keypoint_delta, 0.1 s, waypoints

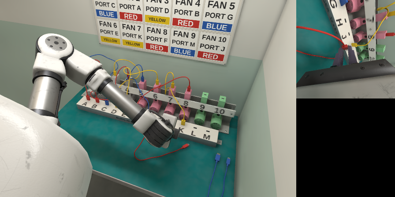R 80 598 514, 26 70 67, 31 -71 63, 16. Base. Camera 691, -1 65 76, 100 1 0

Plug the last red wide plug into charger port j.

R493499513493485518503515483 B500500500
